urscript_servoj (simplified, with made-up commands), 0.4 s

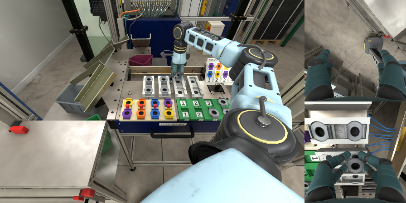R joints 82 77 -79 73 88 -92 38, 462 -546 76, 0 0 -100, 75 -67 0, 15, tips 19 -18 129, 19 14 128, -19 29 131, -19 -27 131. L joints 8 145 1 69 -39 115 -102, 327 464 448, 0 0 -100, 0 -100 0, 112, tips 19 66 131, 19 -66 131, -19 -66 131, -19 66 131. Torso joints 706. Base. Head -42 48. Camera 111 -53 505, 50 -45 -75, -67 -74 0
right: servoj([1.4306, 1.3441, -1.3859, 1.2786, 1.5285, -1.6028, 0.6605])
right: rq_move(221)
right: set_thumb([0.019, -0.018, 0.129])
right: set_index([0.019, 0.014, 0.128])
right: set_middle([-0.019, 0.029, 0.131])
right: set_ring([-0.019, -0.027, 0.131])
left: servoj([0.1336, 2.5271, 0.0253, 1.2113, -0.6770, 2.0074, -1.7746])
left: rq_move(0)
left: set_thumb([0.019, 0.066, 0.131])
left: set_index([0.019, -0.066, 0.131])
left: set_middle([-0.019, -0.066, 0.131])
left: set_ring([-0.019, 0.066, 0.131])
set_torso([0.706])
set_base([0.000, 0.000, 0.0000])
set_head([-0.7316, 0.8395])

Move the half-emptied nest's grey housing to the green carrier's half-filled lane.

right: servoj([1.4226, 1.5220, -1.3658, 1.4961, 1.5603, -1.6242, 0.7031])
right: rq_move(236)
right: set_thumb([0.019, -0.015, 0.128])
right: set_index([0.019, 0.010, 0.127])
right: set_middle([-0.019, 0.011, 0.126])
right: set_ring([-0.019, -0.010, 0.126])
left: servoj([0.1351, 2.5267, 0.0248, 1.2122, -0.6772, 2.0075, -1.7745])
set_head([-0.7303, 0.8383])
